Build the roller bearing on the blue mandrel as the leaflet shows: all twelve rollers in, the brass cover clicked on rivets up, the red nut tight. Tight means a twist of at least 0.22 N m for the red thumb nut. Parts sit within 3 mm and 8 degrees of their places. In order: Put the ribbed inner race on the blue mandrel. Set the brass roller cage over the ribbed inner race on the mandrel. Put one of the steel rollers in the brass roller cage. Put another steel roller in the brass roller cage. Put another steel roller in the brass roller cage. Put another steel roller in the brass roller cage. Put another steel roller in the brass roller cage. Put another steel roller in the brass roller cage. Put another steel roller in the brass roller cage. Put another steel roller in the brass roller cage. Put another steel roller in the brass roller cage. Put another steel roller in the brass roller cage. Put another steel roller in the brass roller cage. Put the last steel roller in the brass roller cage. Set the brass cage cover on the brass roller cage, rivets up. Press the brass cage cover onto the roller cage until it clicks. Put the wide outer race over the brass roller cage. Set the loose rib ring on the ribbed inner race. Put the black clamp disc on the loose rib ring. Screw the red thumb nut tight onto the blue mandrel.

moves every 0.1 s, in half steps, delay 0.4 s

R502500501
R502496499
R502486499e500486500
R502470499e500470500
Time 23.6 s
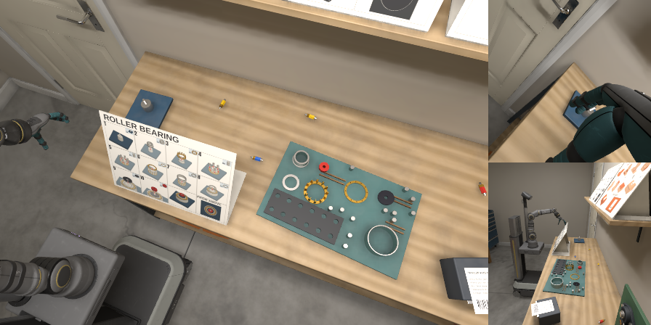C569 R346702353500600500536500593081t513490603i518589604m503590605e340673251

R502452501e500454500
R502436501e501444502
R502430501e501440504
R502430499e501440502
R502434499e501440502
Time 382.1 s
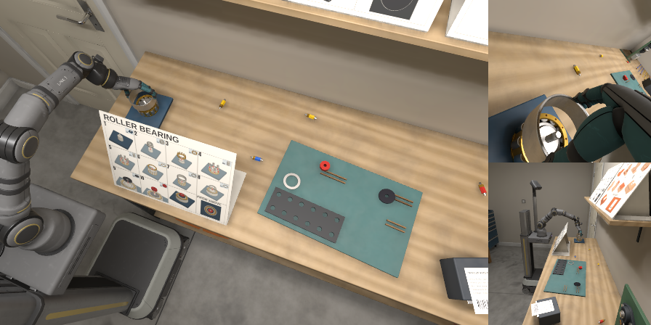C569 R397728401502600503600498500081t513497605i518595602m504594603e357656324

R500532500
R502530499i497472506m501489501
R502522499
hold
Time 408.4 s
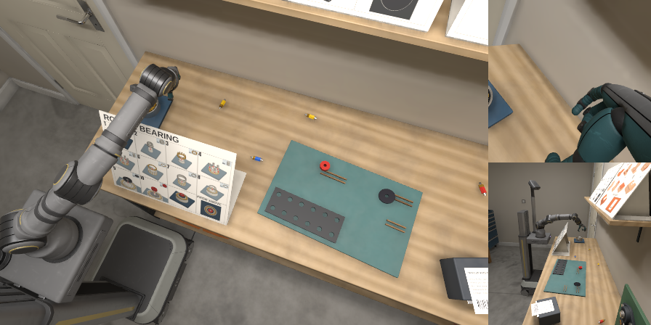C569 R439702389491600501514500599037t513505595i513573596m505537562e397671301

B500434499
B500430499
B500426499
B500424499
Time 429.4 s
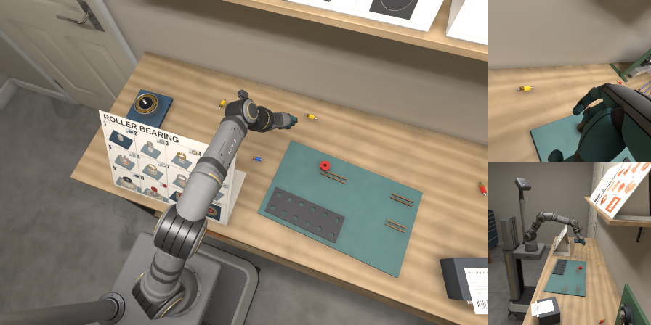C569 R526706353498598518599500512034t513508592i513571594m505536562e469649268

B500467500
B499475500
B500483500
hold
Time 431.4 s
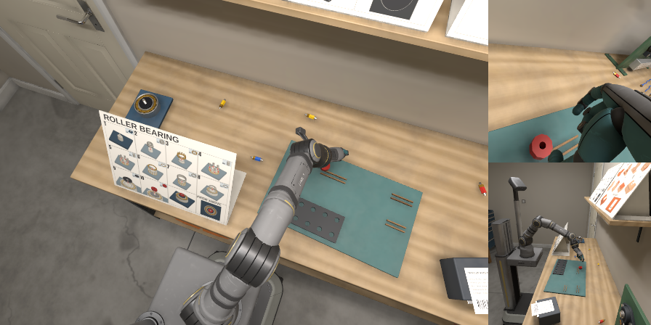C569 R557728337498598517599500512034t513508592i513571594m505536562e499652259

hold
hold
Rt500499502i499502503
Rt502494509i499508509
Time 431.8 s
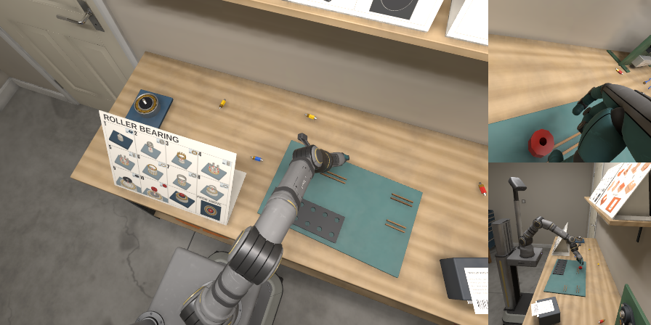C569 R558732336498598518599500512034t513508592i513571594m505536562e500653259

Rt502488511i499514510
Rt500484508i501511507
hold
Ri501503500
hold
Rt499499500
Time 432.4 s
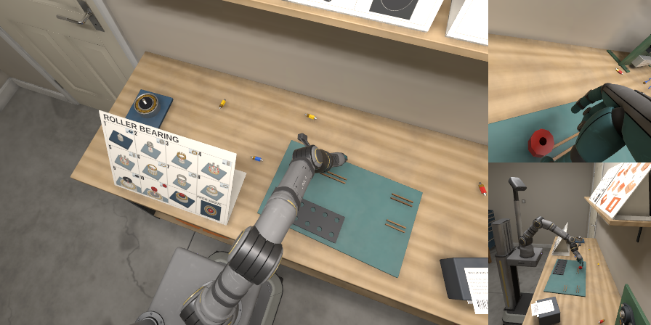C569 R558732336498598518599500512053t514496603i512586604m505536562e500653259

hold
R500510503500512500500t500509501i500495501
R497528505500534500500t500513501i500490501
R495548510500544500500t500512501i500489501
R496562511499538498500t500509500i500488500e506540547
R498558510499524498500t500505499i500488500
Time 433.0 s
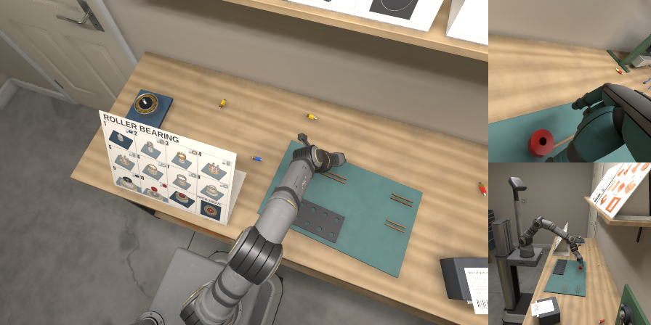C569 R558732336498598518599500512061t513489603i513589604m505536562e500653259

R498542507t500503498i500495500
Rt500503499i500495500
Rt500510500i500489499m500500499
Rt500501500i500498500m500501500
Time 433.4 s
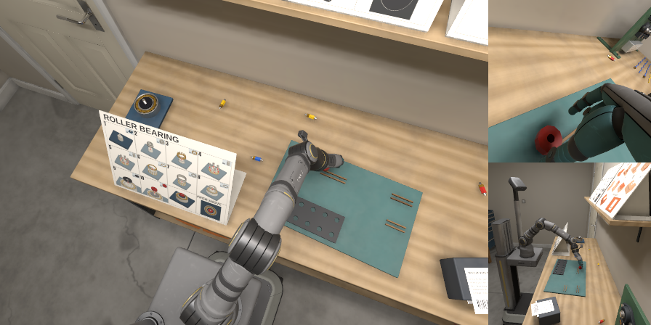C569 R558738337501598517600500493039t513504606i513574605m505536562e500658266

Rt500501500i500499500m499500500
Rt500501500i500504501m500500501
Rt500504500i500495500
Rt500505500i500495500
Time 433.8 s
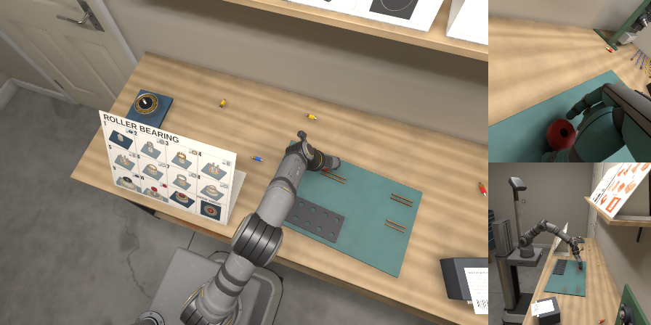C569 R558742338502599517600500490027t513510604i513564605m505536562e501660267

Rt500505500i500494500
Rt500505500i500495500
Rt500504500i500495500
Rt500504500i500497500
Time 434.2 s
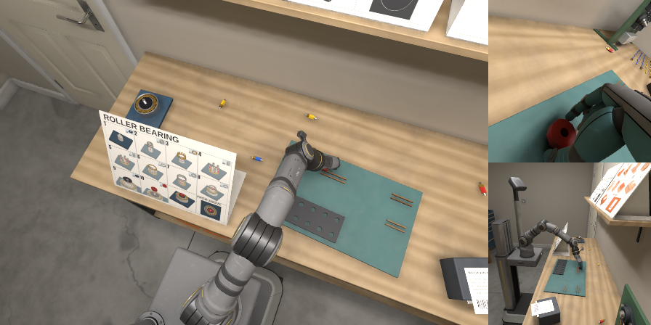C569 R558742338502599517600500490026t513512604i513564605m505537563e501660267

Ri501495499m500500499
Rt500508499i501491498m500500497
Rt500512498i501488497
Rm500500497
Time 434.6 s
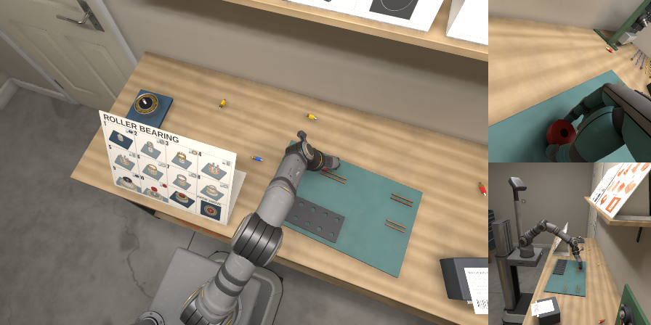C569 R558742338502599517600500490020t513516605i513559606m505537563e501659267

Rt501514497i502487497m500500497
Rt501514497i502486497
Rt501514497i502486496m500500497
Rt501514497i501485496
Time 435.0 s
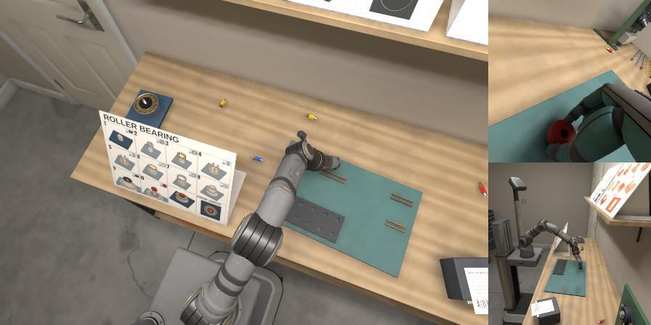C569 R558742338502598517600500490018t513517605i513558605m505537560e501659267

Rm500500497
Rt501515497
hold
R502484499t501516496i503484495m500501498
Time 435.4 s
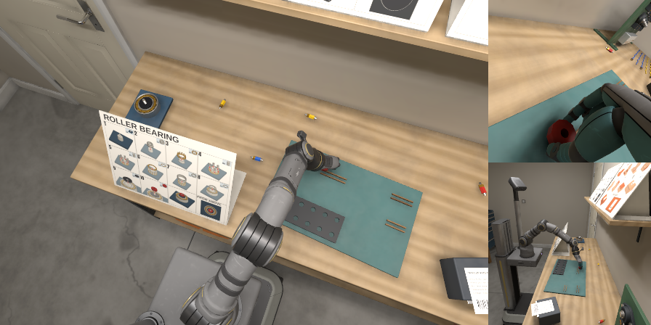C569 R558742338502599517600500490017t513517605i513558606m506537556e501659267

R502458499500498500500
R502416499500496500500
R500376500500494500500t501517496
R500344497500492500500i501483495
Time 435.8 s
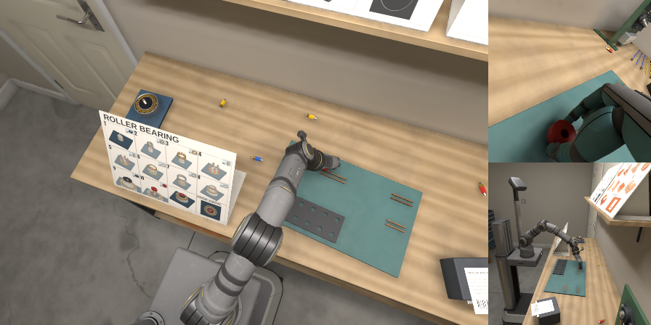C569 R558742338502599517600500490017t513517605i513558605m506537554e501659267

R499330490500490500500
R497340484500490500500
R497366481
R497406484500494500500
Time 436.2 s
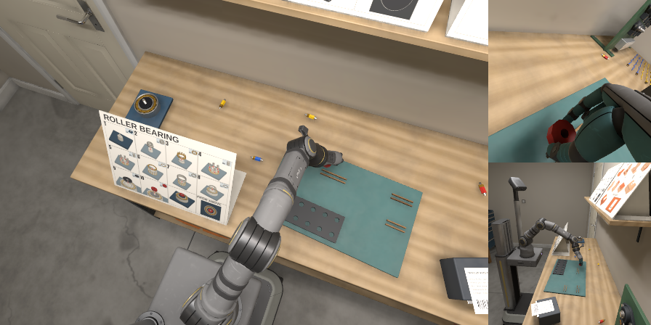C569 R558727338502598517600500492018t513517605i514557605m506538553e499655263

R499446490
R499474496
hold
hold
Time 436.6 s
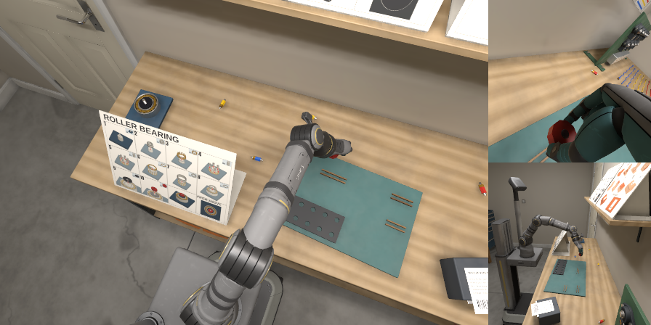C569 R557706336501598518600499497018t513517605i512557605m506538553e495649257

hold
hold
B500501500
B500506500
